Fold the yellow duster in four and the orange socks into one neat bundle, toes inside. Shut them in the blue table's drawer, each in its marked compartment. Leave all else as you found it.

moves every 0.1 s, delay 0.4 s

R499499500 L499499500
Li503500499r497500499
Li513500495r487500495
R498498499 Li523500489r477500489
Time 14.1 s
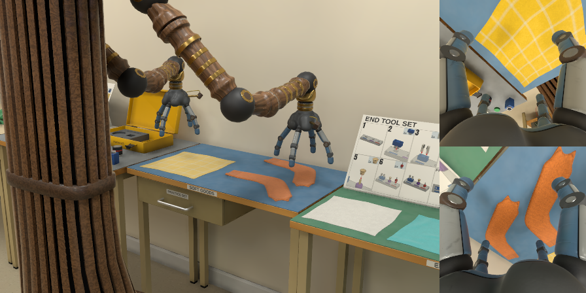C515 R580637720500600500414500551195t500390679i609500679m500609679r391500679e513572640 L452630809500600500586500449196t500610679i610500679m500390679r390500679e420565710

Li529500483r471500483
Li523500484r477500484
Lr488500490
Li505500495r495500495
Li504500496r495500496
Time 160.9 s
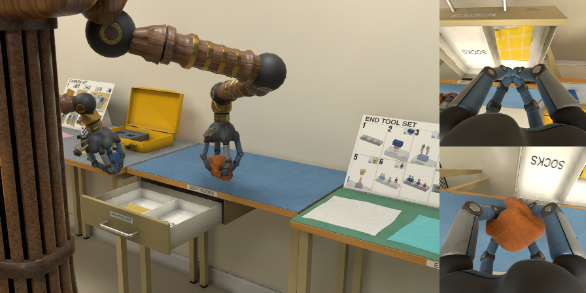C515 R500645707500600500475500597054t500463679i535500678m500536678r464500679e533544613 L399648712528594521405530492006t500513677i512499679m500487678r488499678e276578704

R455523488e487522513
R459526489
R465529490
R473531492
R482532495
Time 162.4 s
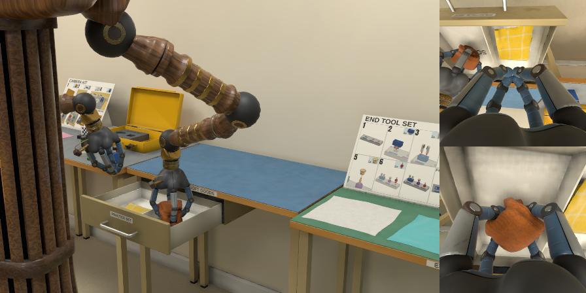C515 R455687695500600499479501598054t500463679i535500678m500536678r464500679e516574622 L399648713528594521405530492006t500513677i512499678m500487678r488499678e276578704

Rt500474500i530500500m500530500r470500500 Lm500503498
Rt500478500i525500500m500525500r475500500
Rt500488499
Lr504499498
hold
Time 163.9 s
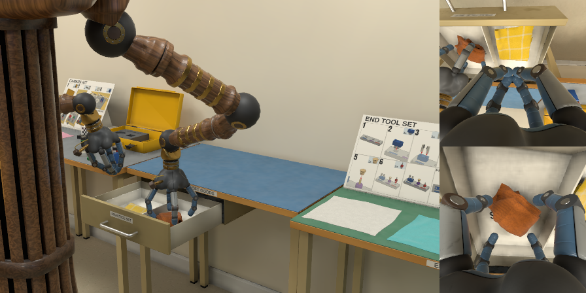C515 R456684695500600500479500598118t500432679i569500679m500569679r432500679e516574621 L399648713528594521405530492006t500513677i512499678m500487678r489499678e276578704

R508455485e517474490
R515463475e519477478
R521472466e520479468
R523478463
R523482464
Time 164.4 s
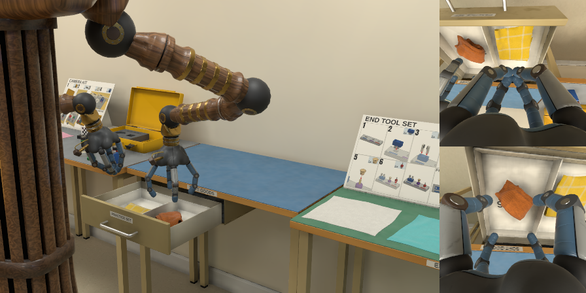C515 R457661693500600500479500598118t500432679i569500679m500569679r432500679e524562620 L399648713528594521405530492006t500513677i512499678m500487678r489499678e276578704

R518486470
R512490479
R506495489
hold
hold
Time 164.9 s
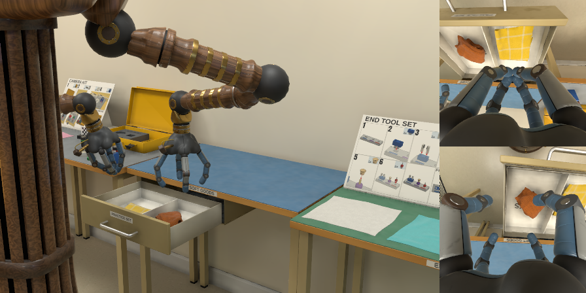C515 R468647675500600501479499598118t500432679i569500679m500569679r432500679e534551601 L399648712528594521405530492006t500513677i512499678m500487678r489499678e276578704

hold
hold
hold
R499500499
hold
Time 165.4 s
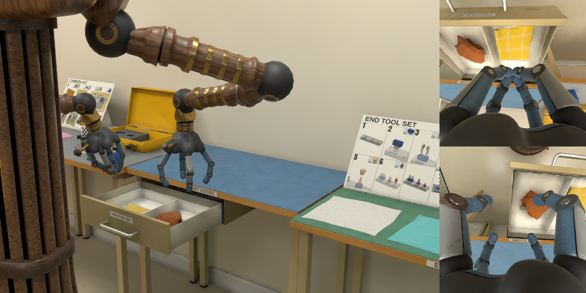C515 R471645671500600500479500598118t500432679i569500679m500569679r432500679e536548595 L399648713528594521405530492006t500513677i512499678m500487678r489499678e276578704

hold
hold
hold
R500499499
hold
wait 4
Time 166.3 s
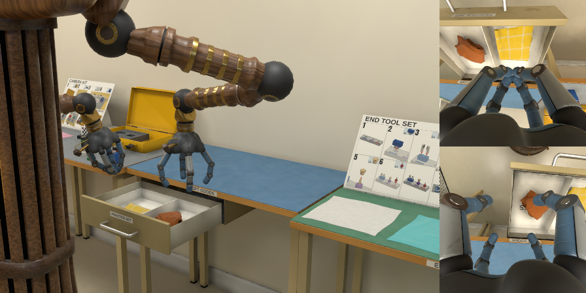C515 R471645671500600500479500598118t500432679i569500679m500569679r432500679e536548595 L399648713528594521405530492006t500513677i512499678m500487678r489499678e276578704

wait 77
L502507504500500501500m500503498
L505515509500499502500t500508501i506499500m500494500r494499500
L507521513499499503500t500520502i523499502m500477502r478499502
L509525516498500504500t500527501i533499501m500471501r468499501
L510529518499500504500i529500501m500472501r471500501
L510530518499499504500t500515500e524504506
L510530518499499504500i507501500m500492500e525504506
L510530518499499504500t500504500i501501500r498501500e526505504
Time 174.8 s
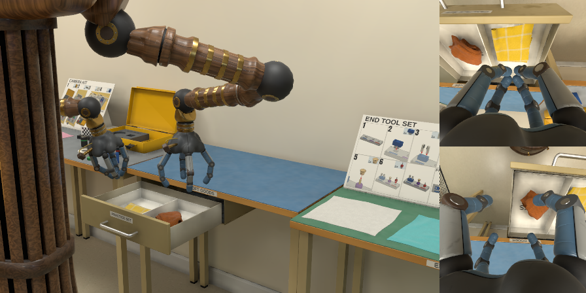C515 R471645671500600500479500598118t500432679i569500679m500569679r432500679e536548595 L401654716525595521404527491021t500521678i518498678m500481678r483499678e280580705

L509529516499499504500m500500499e526505502
L508527514499499503500e524504501
L505525511m500501500
L503523507500500500500i500501499
L502520504t500499500
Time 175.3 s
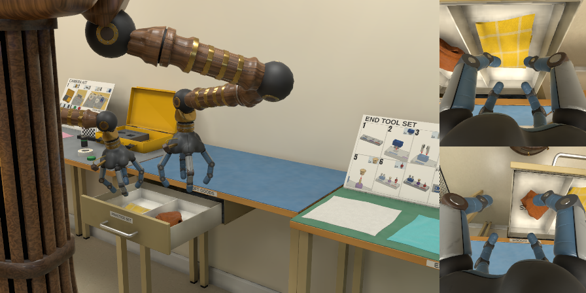C515 R471645671500600500479500598118t500432679i569500679m500569679r432500679e536548595 L407672727516597518402518489073t500546679i546499679m500453679r454499679e294582708

L501517502i499501499m500501500r501501499
L500513500i499501500
L499509500
L499508500
L499507499
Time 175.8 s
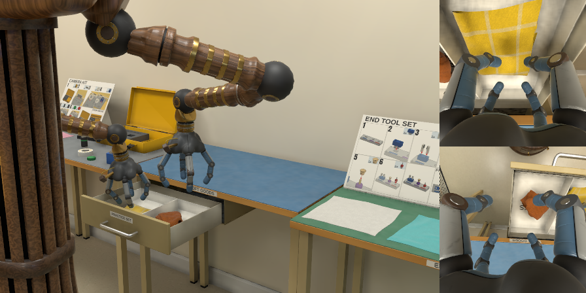C515 R471645671500600500479500598118t500432679i569500679m500569679r432500679e536548595 L411686732512598516402514488072t500546679i545499679m500454679r454499679e303585707

L499507499
L499507500
L500504500
L501502502t500501501
L504502505
